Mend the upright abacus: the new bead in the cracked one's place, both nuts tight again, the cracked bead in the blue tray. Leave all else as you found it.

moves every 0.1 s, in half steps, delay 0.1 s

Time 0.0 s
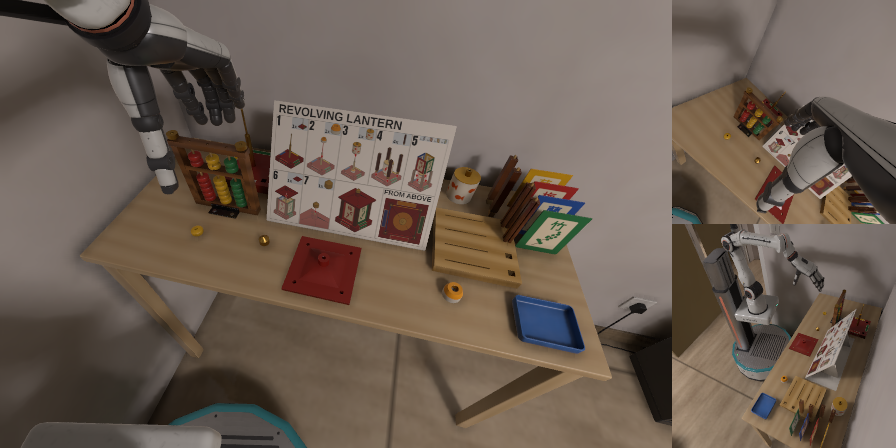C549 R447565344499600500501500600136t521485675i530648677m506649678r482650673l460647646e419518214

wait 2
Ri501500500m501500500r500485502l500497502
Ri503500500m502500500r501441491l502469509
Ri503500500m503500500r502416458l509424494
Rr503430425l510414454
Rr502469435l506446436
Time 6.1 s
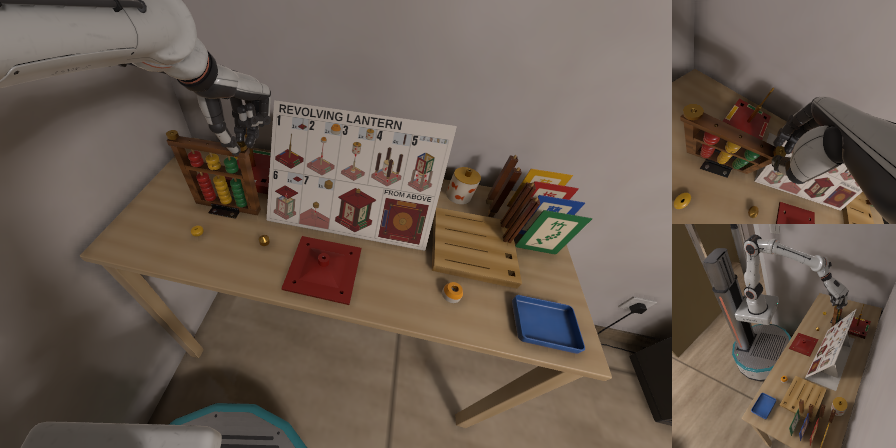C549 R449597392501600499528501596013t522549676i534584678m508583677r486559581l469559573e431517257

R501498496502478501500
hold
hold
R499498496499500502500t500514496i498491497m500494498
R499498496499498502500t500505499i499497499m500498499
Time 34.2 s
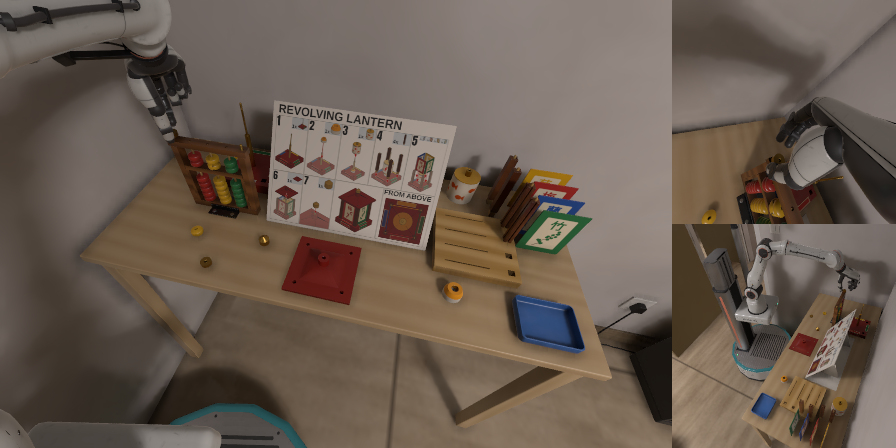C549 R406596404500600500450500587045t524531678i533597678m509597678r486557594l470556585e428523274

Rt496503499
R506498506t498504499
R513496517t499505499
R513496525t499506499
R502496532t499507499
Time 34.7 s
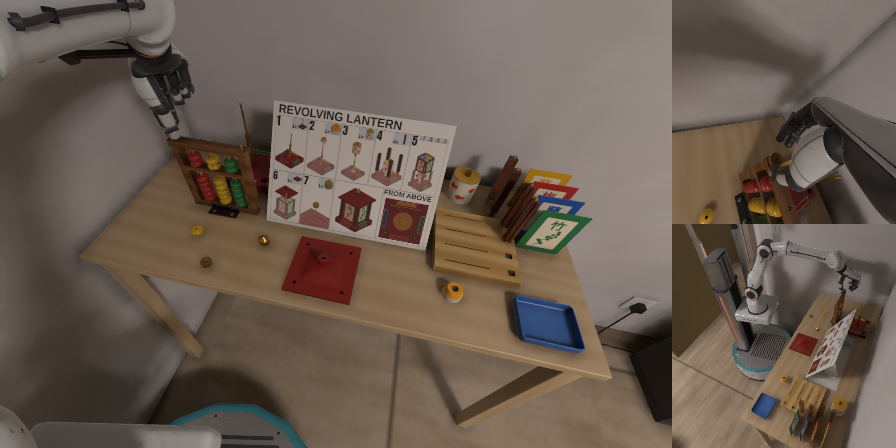C549 R408596406500600500450500587045t520531677i533597678m509597678r486557594l470556585e428525278

R485498527t501508499
R473498518t503508499
R467498506t505507499
R465498493t507505500
R470498477t509502501
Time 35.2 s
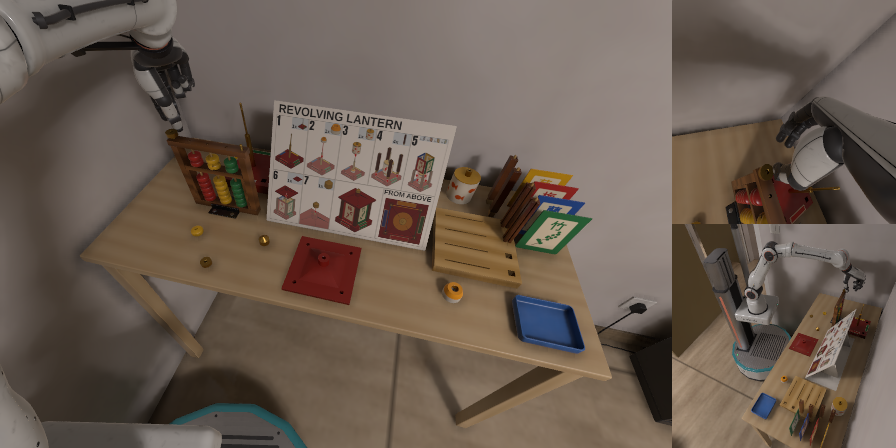C549 R404596412500600500450500586036t514540675i533597678m509597678r486557594l470556585e427527282

R478498465t510497502
R497498463t506494501
R515498467t503491501
R527498475t500490502
R535498488t497491502
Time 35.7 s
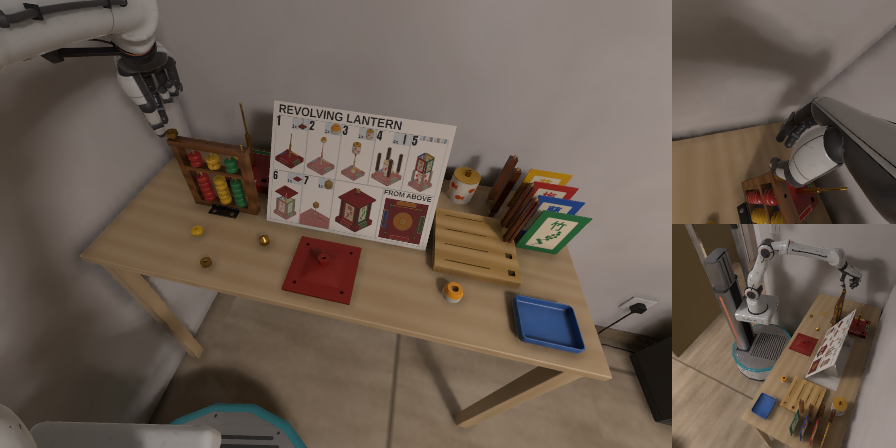C549 R402596404500600500450500587035t528541676i533597678m509597678r486557594l470556585e427523274

R534498505t495493501
R527500519t494497500
R518500527t493501499
R505498531t494505499
R487498527t497507499
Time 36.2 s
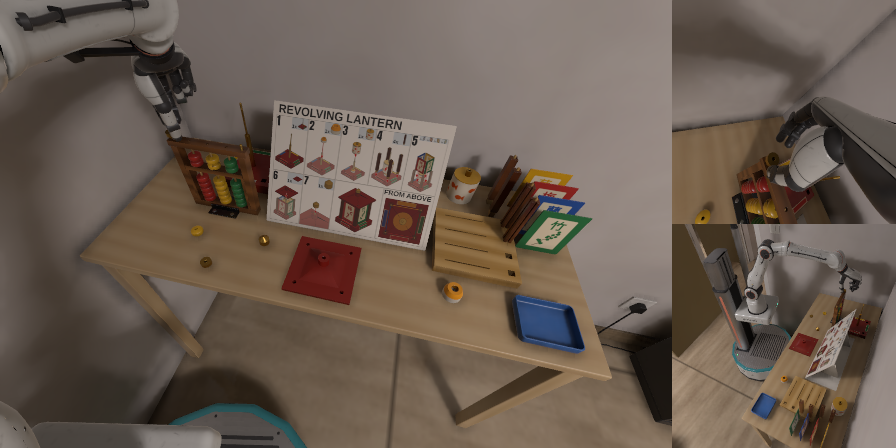C549 R409596408500600500450500587046t520529677i533597678m509597678r486557594l470556585e428525280

R473498518t500506499
R467496506t503506499
R467496491t505504500
R471498478t508502501
R482500467t509497502
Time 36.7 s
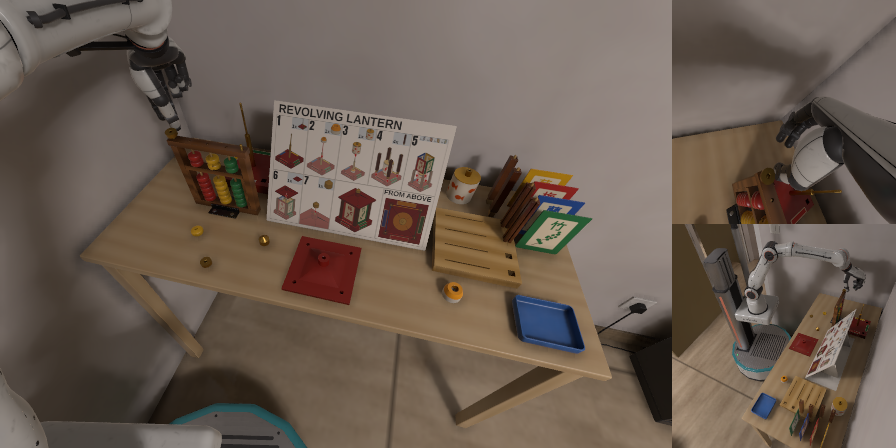C549 R402595411500600500450500586034t517542675i533597678m509597678r486557594l470556585e426526281

R499498464t505494501
R515498467t502491501
R526498477t500493501
R535498490t499495501
R534500492t497498500
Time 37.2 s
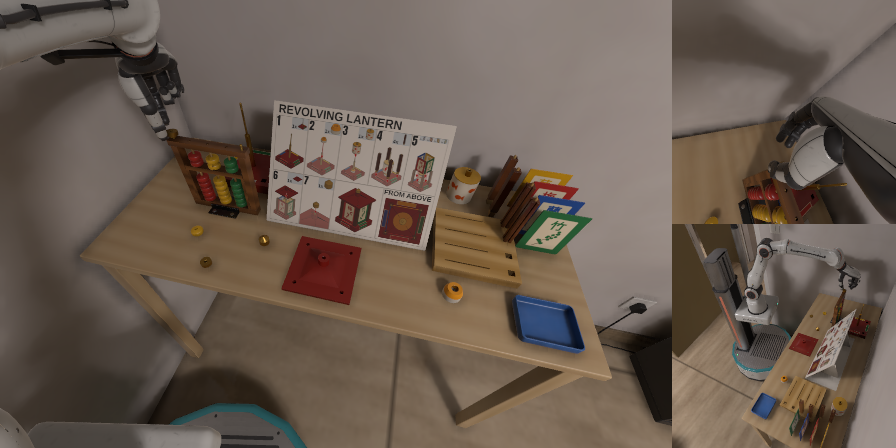C549 R404595404500600500450500587042t525534677i533597678m509597678r486557594l470556585e427523274

R525504481
R516504476t497502500
R507500485t499502500
Rt499502500
hold
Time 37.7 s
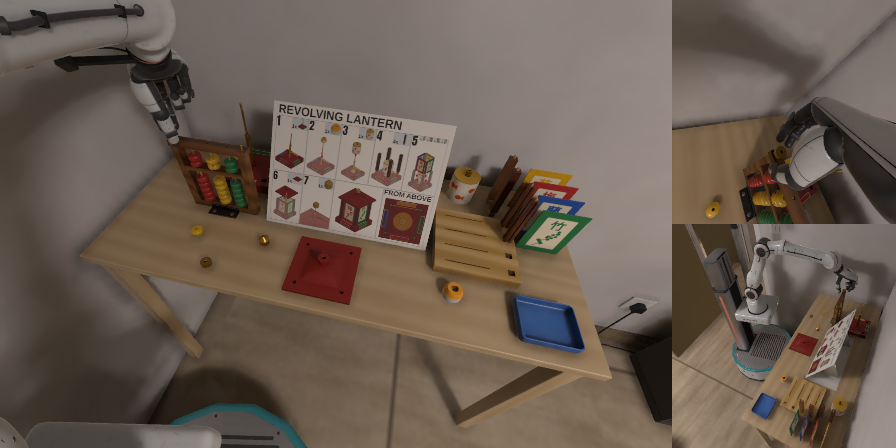C549 R408596401500600500450500587041t522535677i533597678m509597678r486557594l470556585e428521271

hold
hold
R501496498
R501496496
hold
hold
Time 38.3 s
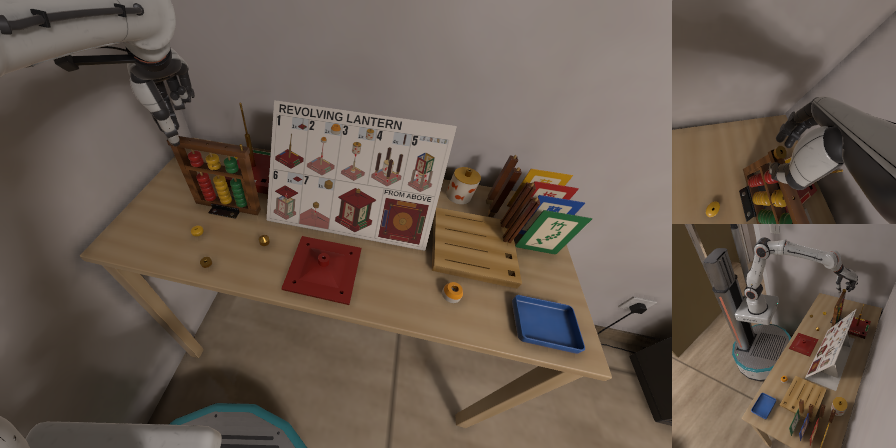C549 R408596400500600500450500587041t521535677i533597678m509597678r486557594l470556585e428521271

hold
Rt500506500i500495500m500495500
Rt500512500i500489500m500489500
Rt500512500i500488500m500488500
hold
Rt500504498i500498499m500498499r500500499l500500499
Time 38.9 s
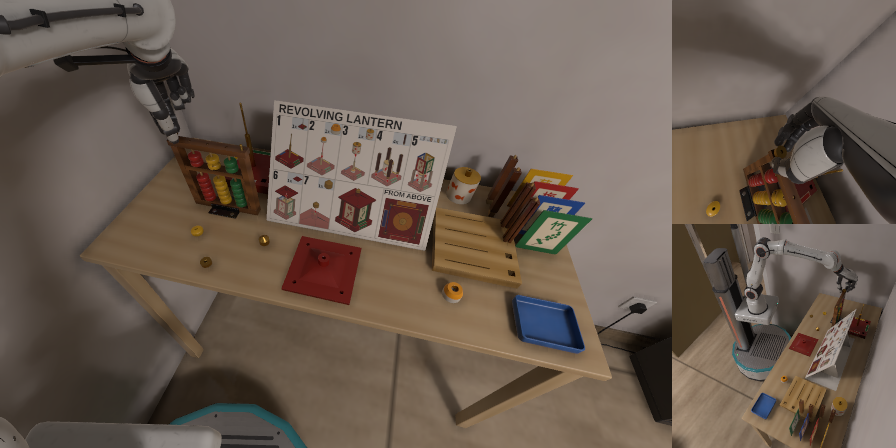C549 R408596400500600500450500587018t521547677i534586678m509587678r486557594l470556585e428521271

R503498499500498500500t501509497i499497499m500497498r500500496l500500497
R503494499t501515495i499494498m500494497l501500496
R501488498i499493498m500493497r500500496l501501496
Rt500509498i499494498m500494498r500500496l501501496
Rt501508498r500500496
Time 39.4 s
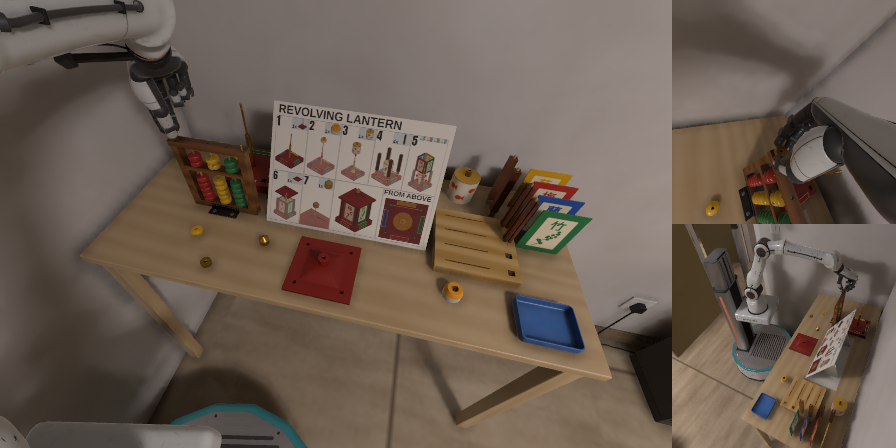C549 R408595401500600500449500586015t521549676i534585678m509586678r486557588l470557579e428521271

Rr500501496l500501497
Rt501510497r499501496l500501497
R501496498
R500486500r499501496l500501497
R500474500
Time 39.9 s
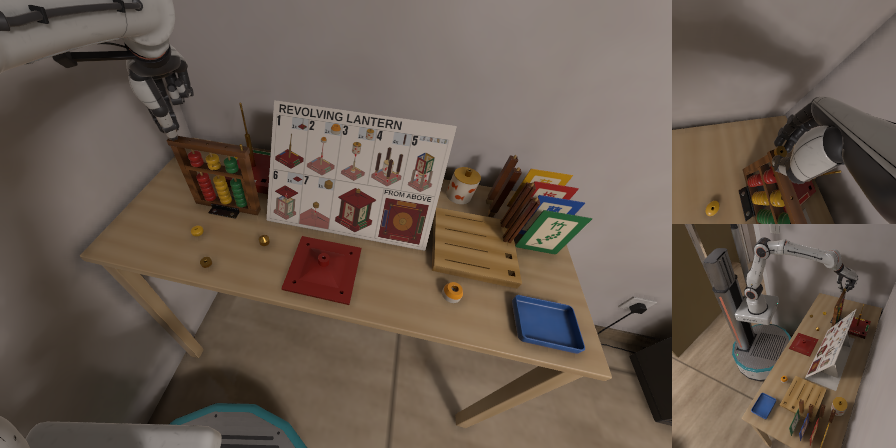C549 R408594401500600500450500586016t521549676i533585678m509586678r486558583l469558575e428522271

R500470500
R499470497r500502498l500501498
R482482496500498500500
R461496491500496500500
R439512482500494500500
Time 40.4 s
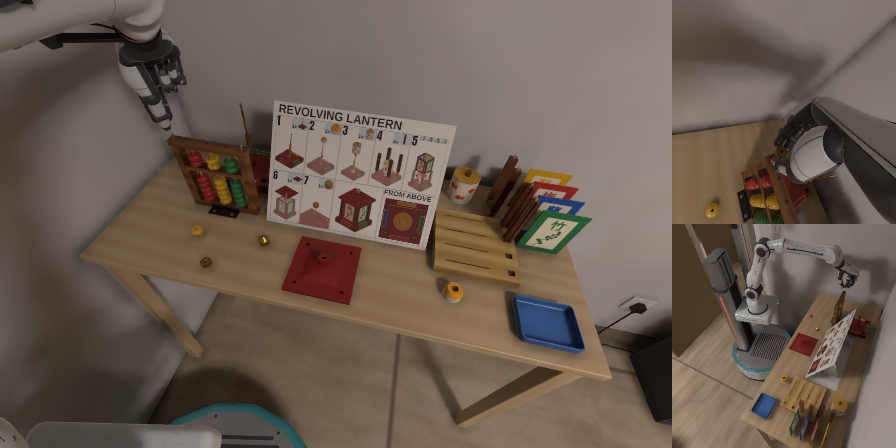C549 R404589400500600500448500586016t521549676i533585678m509586678r486560580l469560572e427521271

R429526472500492500500
R425542465500490500500
R429554460500488500500r500501499
R440566459501488503500t501511497i499494498
R454574462501490503500t501513496i499493498m499493497
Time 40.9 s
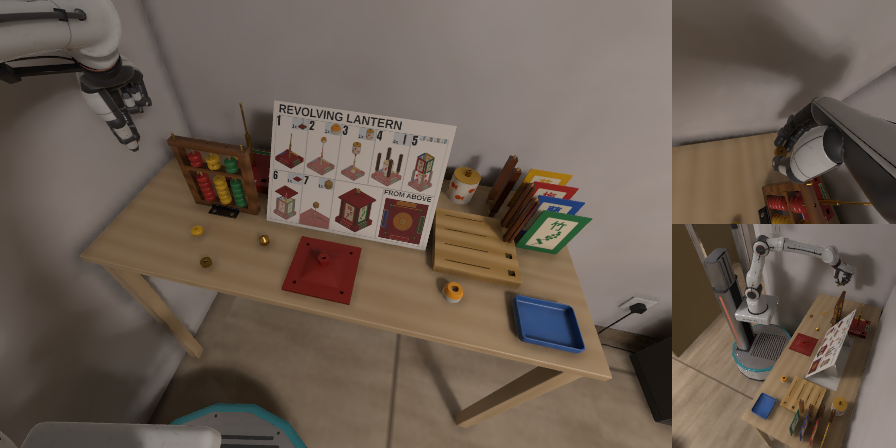C549 R385602391500600500440500580016t521549676i533585678m509586678r486561579l469560572e423520267

R468586464499490502500t502515496i499492498m499492497
R482590471499488502500
R498596474499488502500
R507596477500490500500
R512588483502492501500
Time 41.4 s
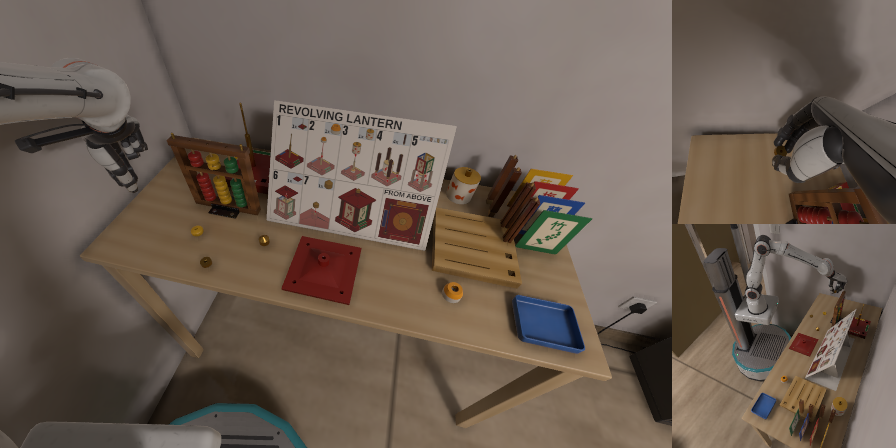C549 R381627384501600499433501574014t522549676i534585678m508585677r486561579l469560572e422521270

R509584484501494503500
R508572490499496502500
R504556493
R503538497
R501524498502500501500
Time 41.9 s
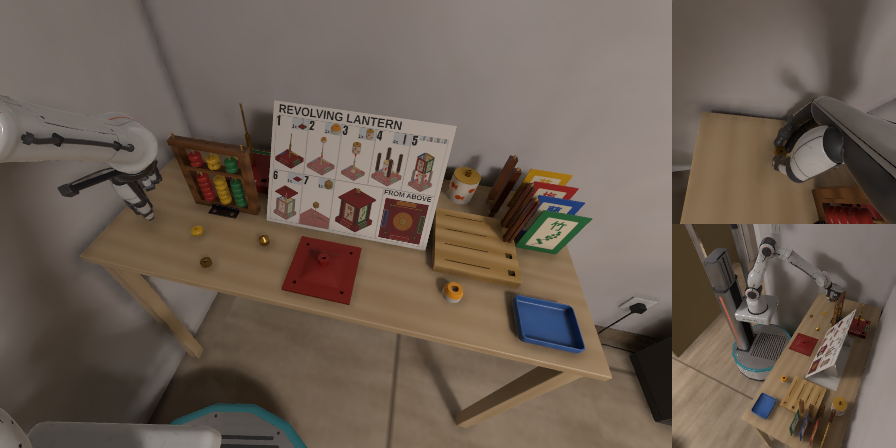C549 R382645382500600499430501572014t522549676i534585678m508585677r486561579l469560572e422524277

R501512498t501512497m500494498
Rt500509497i499494498m501496498
hold
hold
Rt501510497
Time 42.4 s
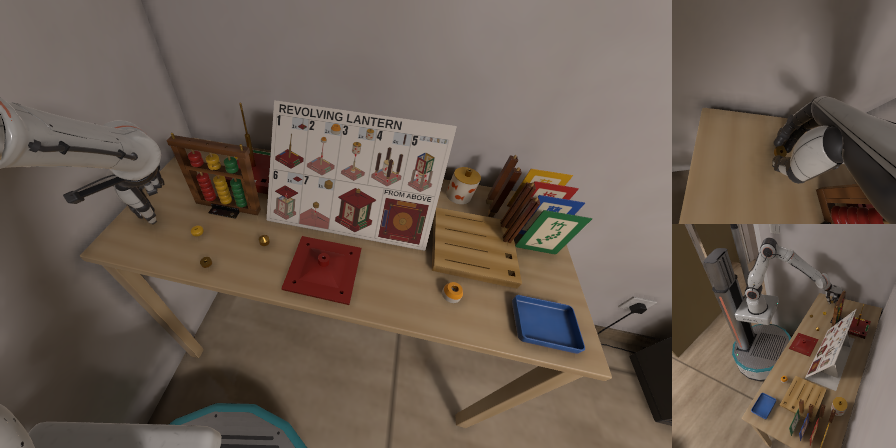C549 R382647382500600500430500572015t521549676i534585678m509585677r486561579l469560572e422524277

R501502498
R501508498
R501510496
R501508498
R501498498t502513497i498493498m499494498
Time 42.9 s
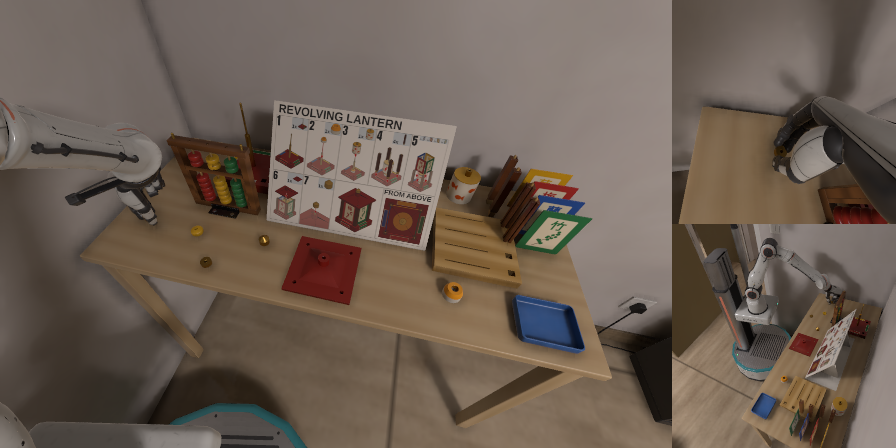C549 R382648382500600500430500572015t521549676i534584678m509585677r486561579l469560572e422525278

hold
hold
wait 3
Rt501507498i499495499m500497499
R501498498502498501500t500501500i500499500m500499500
Rt500499500i500501500m500501500
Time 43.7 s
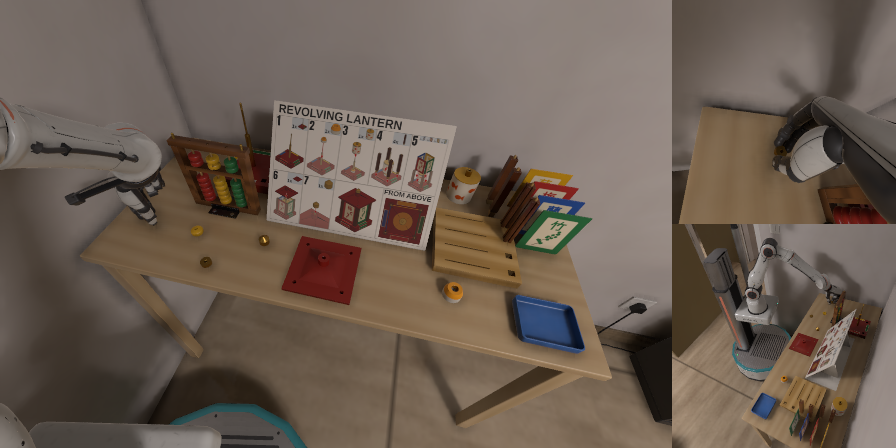C549 R382648382500600500430500571015t521549676i534585678m508585678r486561579l469560572e422525278

R503498499500500500500t500499500i500502500m500502500
Rt500498500i500502500
R503494499t500497500i500502500m500502500
R501476496t500491500i500508500m500508500r500498503l501498503
R502452494502502501500t500487500i500512500m500513500r500498505l500498505
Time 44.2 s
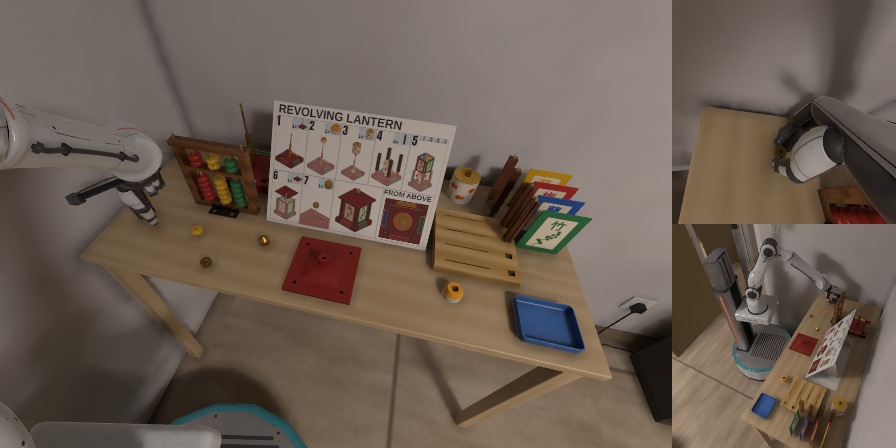C549 R382648382500600500430500571022t521545677i534588678m508588678r486561579l469560572e422524277

R506432483502510501500t500488500i500511500r500500508l501497509
R512420470500518500500r500500507
R519410462499526497500r500499503l500500504
R526404458499532497500r499500503l500500502
R535402465500534500500r500500503l501500502
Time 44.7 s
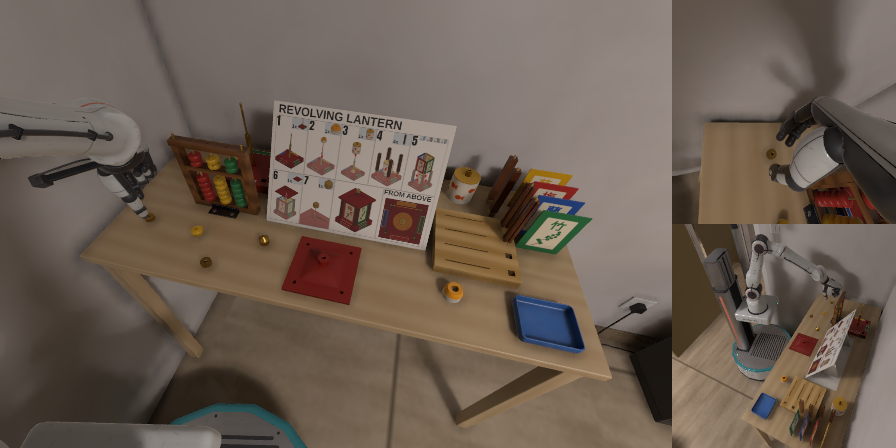C549 R385627375500600501442499581047t521532677i534601678m508601678r486559588l469556581e424517257

R545400477498534499500r500500503l501499503
R556404491498534499500r500500502
R564408504499536497500r500499502
R570414517497534497500
R573418526497534497500
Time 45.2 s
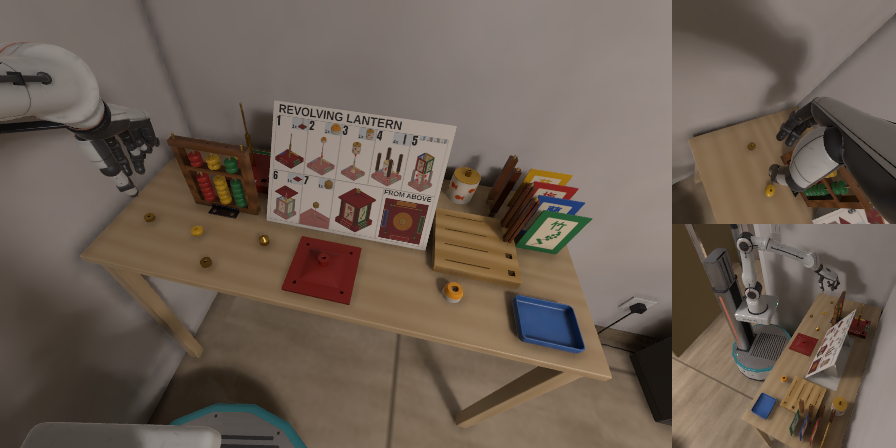C549 R398602372499600501471499596048t521532677i534601678m508601678r486558592l469555584e427515241

R575428535499534497500r500499501
R577434542501534498500
R578454551499534497500
R578476564499536497500m501500500
R566510568499532497500
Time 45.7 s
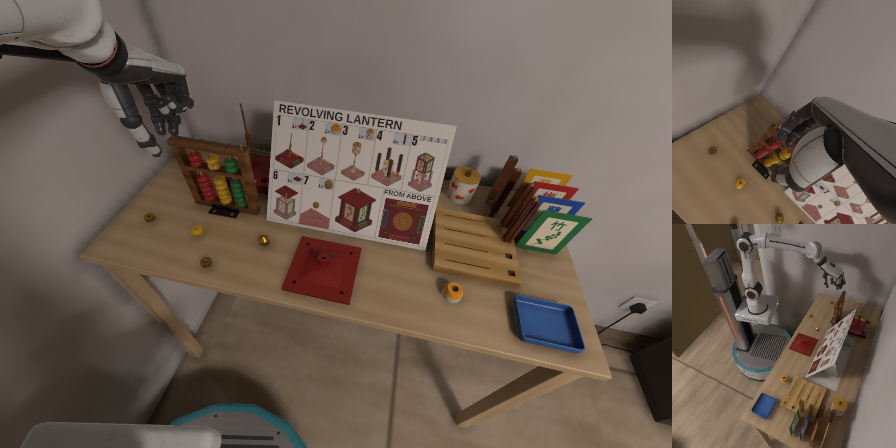C549 R418586383499600500503500600048t521532677i534601678m508601678r486557593l469555584e427515249

R554536566501528496500
R535552547501520496500
R520556528503510499500
R509546511503504499500
R504530501
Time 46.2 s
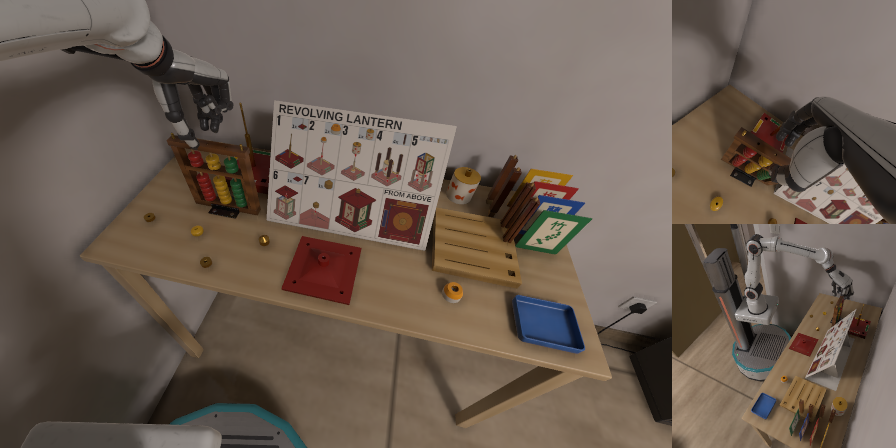C549 R429597396499600499521501598048t521532677i534601678m509601678r486557593l469555584e428518261

R501514498
hold
R503500499
hold
hold
hold
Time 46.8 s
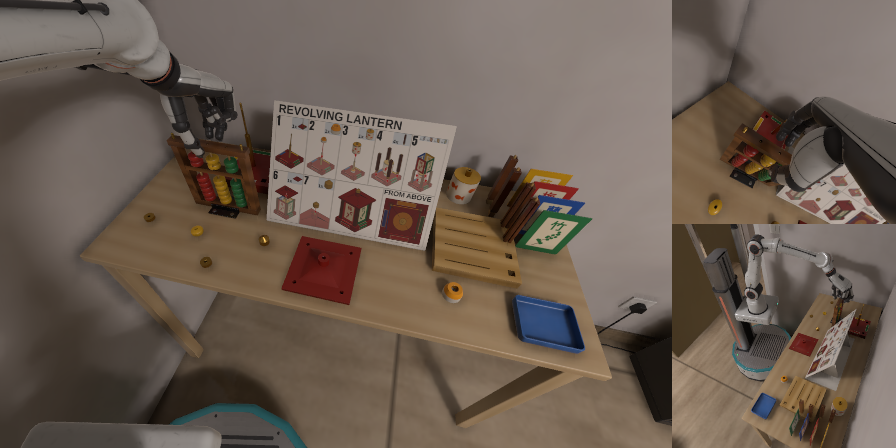C549 R429600397500600500522500598048t521532677i534601678m509601678r486557593l469555584e427518261

hold
R501500498
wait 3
R501500498t500506500i500493500m500494500
R501502498t500511500i500488500m500489500
R501502498t500512500i500487500m500488500
Rt500511500i500493500m500488500
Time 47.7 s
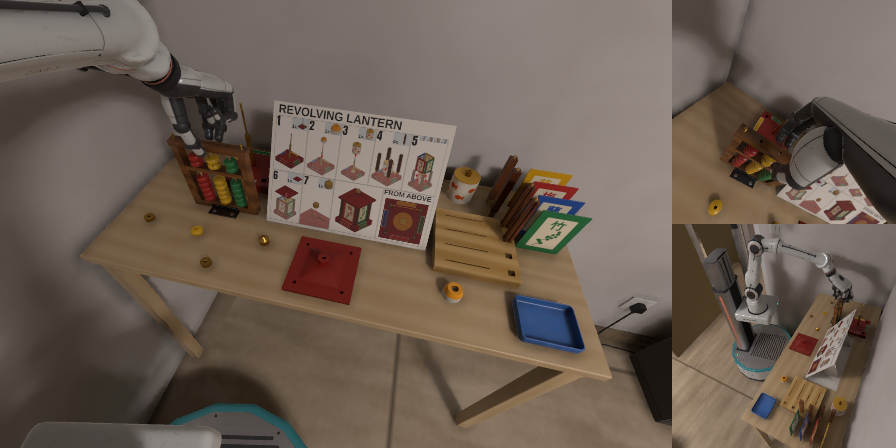C549 R429601397500600500522500598031t521540677i534592679m509593678r486557593l469555584e427518261

Rt500503500i500494500m500494500
Rt500499500i499498500m500499500
Rt501506498i499495498m499497498r500500499l501500499
Rt502515495i498493497m499494496r500500496l501501496
Rt502520494i499490497m499492496
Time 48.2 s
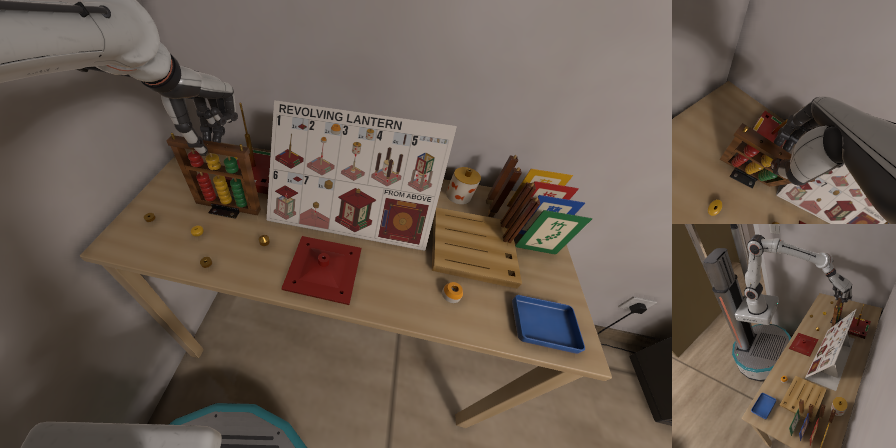C549 R429601397500600500522500598020t521544677i534586678m509586678r486557593l470555584e427518261

R501498498r500500496l501501496
R501496498i499490497m500491497r500500496l501501497
R501486498r500500496l501501497
R502476501r500501496l500501497
R502470501r500501496l500501497
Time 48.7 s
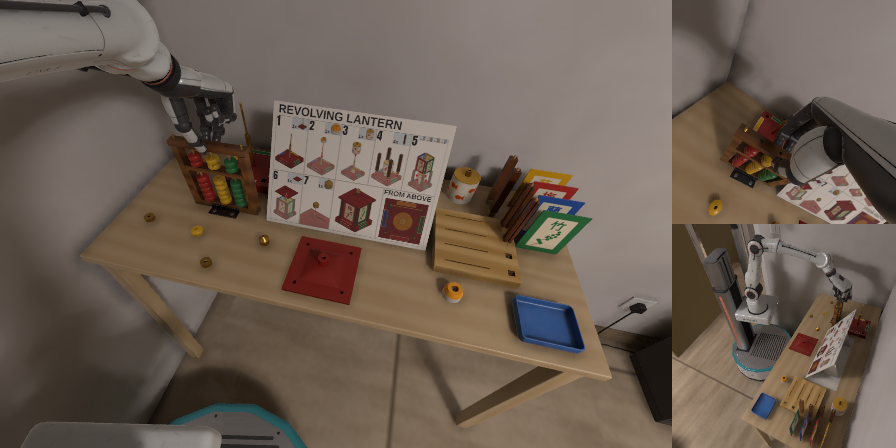C549 R429599397500600500522500598019t521545676i534585678m509586678r486557586l470557578e427518261

R501468498
R501468498r499501496l500501497
R501470498
R501470498
R500470494r500502498l500501499
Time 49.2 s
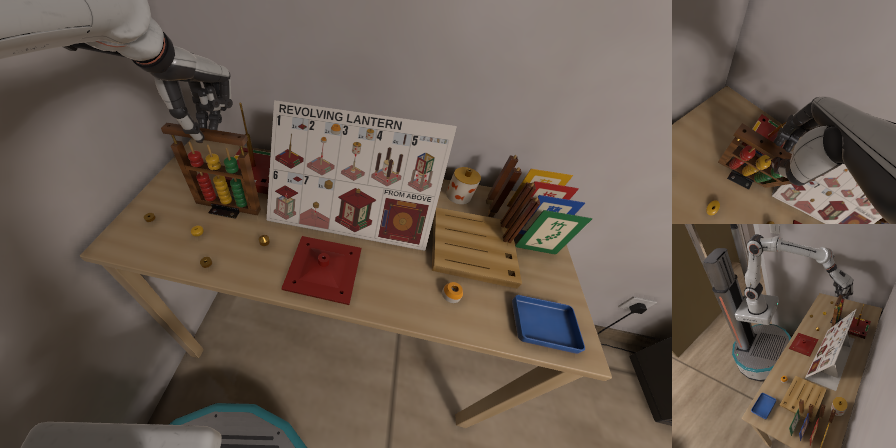C549 R429591397500600500522500598019t521545676i534585678m509586678r486558581l469559573e427518260

R492478480
R479490462
R464500442
R454508430
R446526427
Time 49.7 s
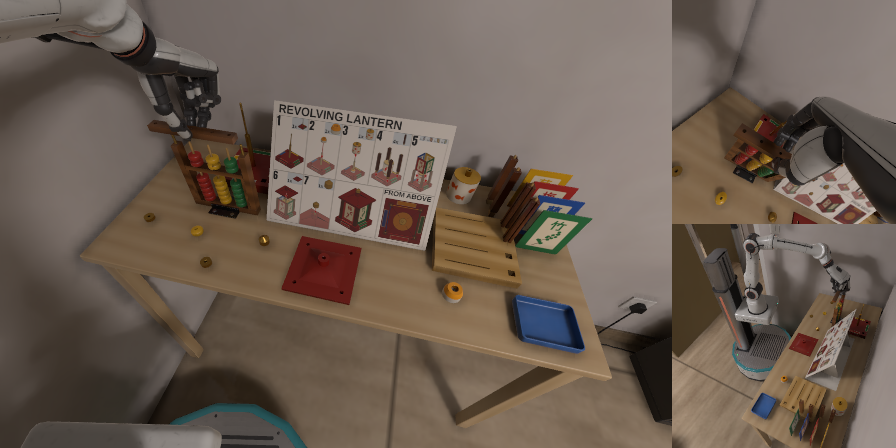C549 R423588388500600500522500598019t521545676i534585678m509586678r486560579l469560572e427515249

R443542431
R444558440
R447566449
R449576456
R451580463499500502500
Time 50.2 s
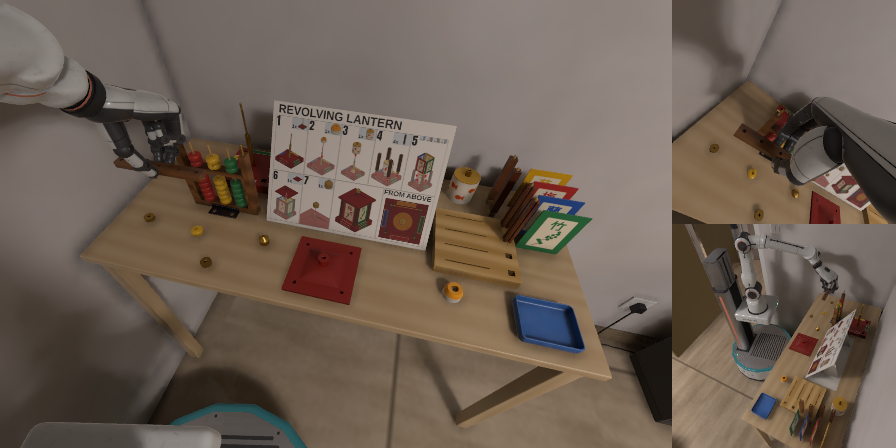C549 R409601372501600501522499598019t521545676i534585678m509586678r486560579l469560572e427514239

R454582468
R454582468
R454584468
R454584468
R459580472
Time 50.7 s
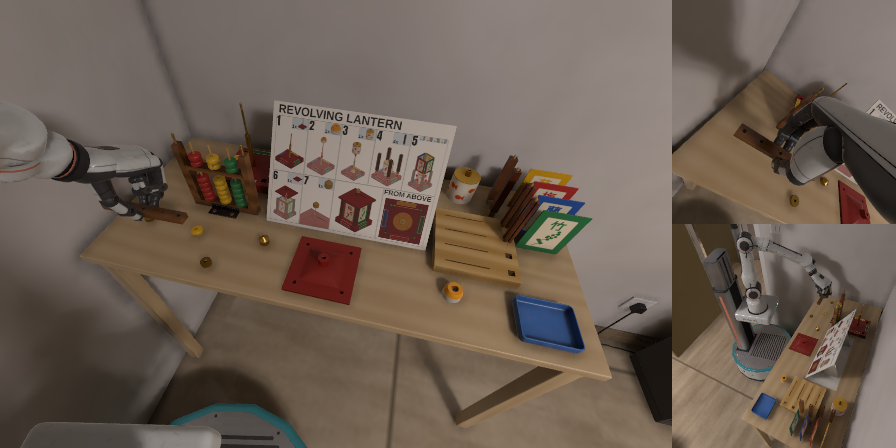C549 R395626362501600500522500598019t521545676i534585678m509586678r486560579l469560572e425515243

R466574476
R478566482
R489554490
R496540494
R501526498
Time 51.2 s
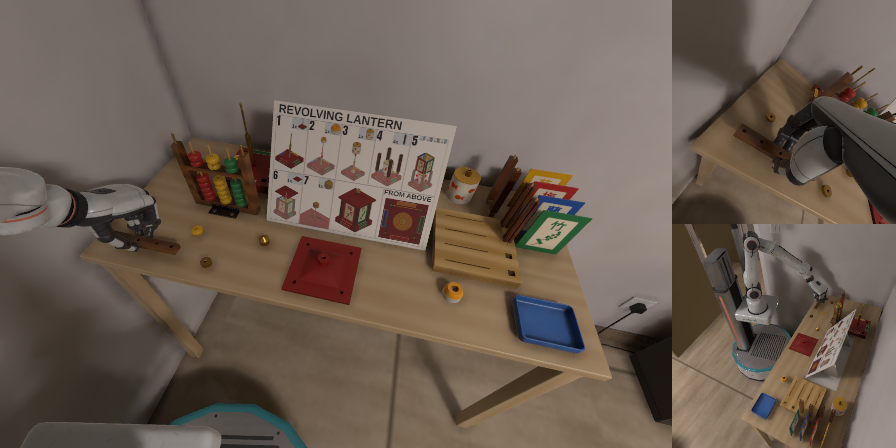C549 R388644358500600500522500598019t521545676i534585678m509586678r486560579l469560572e420516251

R503512499
hold
hold
hold
hold
hold
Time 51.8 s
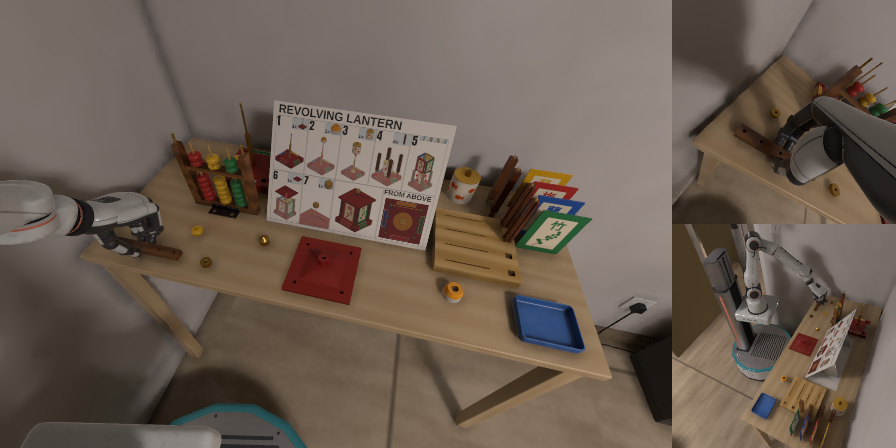C549 R388647357500600500522500598019t521545676i534585678m509586678r486560579l469560572e420516253

hold
R502496501
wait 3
R500502500
R500506500
R501510498
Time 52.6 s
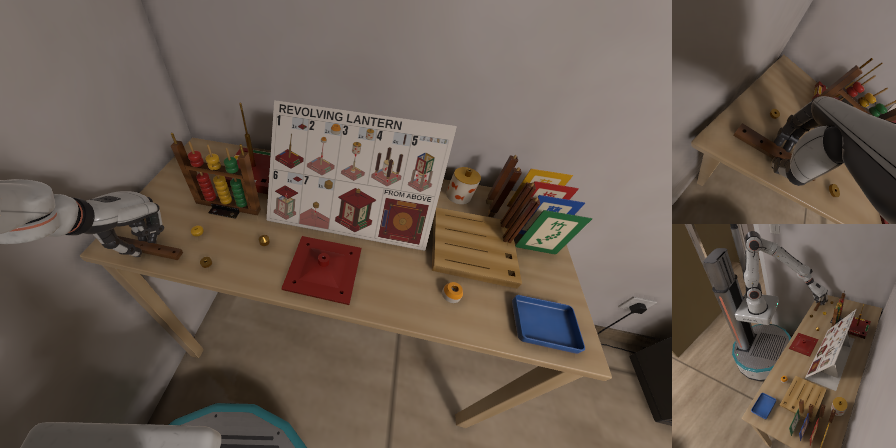C549 R388648358500600500522500598019t521545676i534585678m509586678r486560579l469560572e420516253

R503510499
R503510499
R503498499
hold
hold
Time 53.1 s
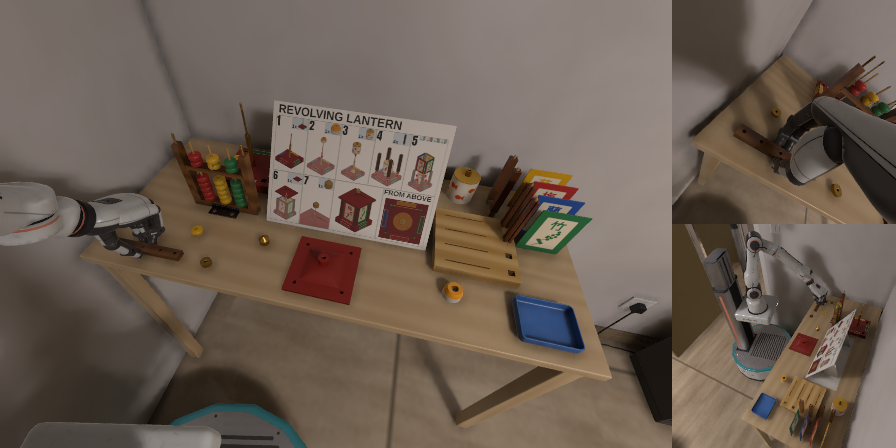C549 R388648358500600500522500598019t521545676i534585678m509586678r486560579l469560572e420516254

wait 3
Rt501511497i499494498m499495498
R501498498500498500500t500502500i500499500m500499500
Rt500499500i500501500m500501500
Rt500499500i500502500m500502500
R502498501502502501500t500498500i500502500m500502500
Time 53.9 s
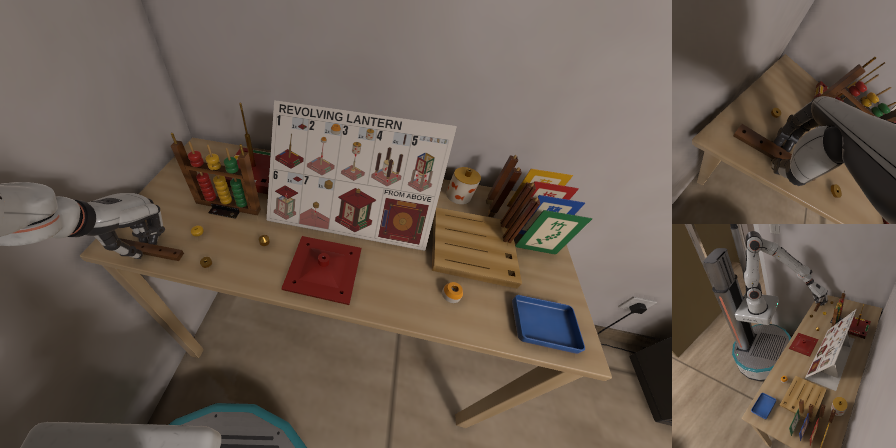C549 R388648358500600500521500598022t521544676i534586678m509587678r486560579l469560572e420516253

R502494501t500498500i500502500m500502500
R503478499500500500500t500492500i500508500m500508500r500499502l501498503
R504458499t500489500i500512500m500512500r500499505l500498504
R513438506500496500500t501492500r500499505l501497508
R525428514500492500500i499505500m500505500r500498509l500499505
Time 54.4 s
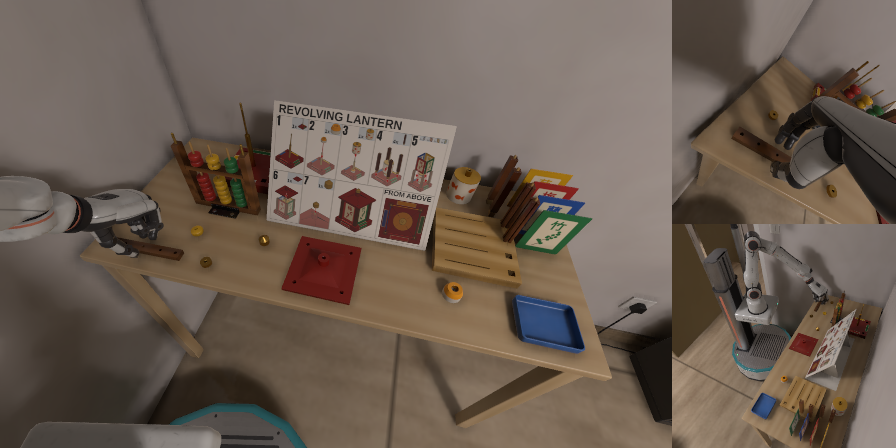C549 R389642358500600501521499598042t521534676i534597678m509598678r486559583l469558576e422515248

R537422523498488499500l500500504
R545416530498486499500r500499507l500500502
R549414531500484500500r500500503l501500502
R551412531500484500500r500500503l501500502
R549416529500484500500l501500502
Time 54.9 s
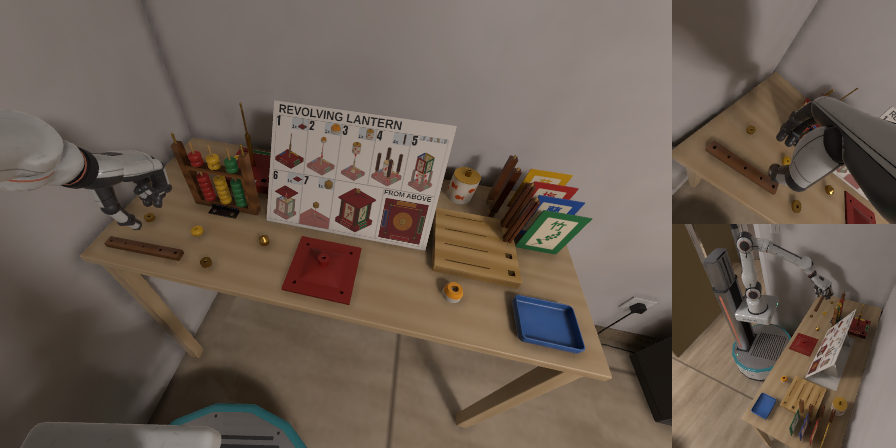C549 R399620365500600500509500600046t521532676i533600678m509600678r486557593l469557582e427514240

R551416531501484498500l500499502
R552416534501484498500
R551420538498484499500l500499501
R553422543498484499500
R556432548500484500500
